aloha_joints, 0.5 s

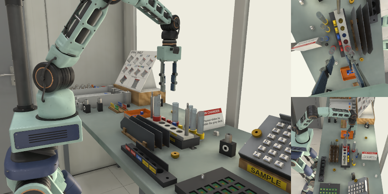R joints 43 33 62 95 -30 71 -69, 515 14 205, -1 0 -100, -100 -8 1, 44. Torso joints 355. Base. Camera -27 -887 383, 42 88 -21, 90 -43 0
[0.745, 0.572, 1.078, 1.664, -0.523, 1.234, -1.204, 0.32, 0.355, 0.000, 0.000, 0.000]

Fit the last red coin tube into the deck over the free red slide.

[0.638, 0.700, 0.984, 1.574, -0.611, 1.201, -1.188, 0.32, 0.355, 0.000, 0.000, 0.000]
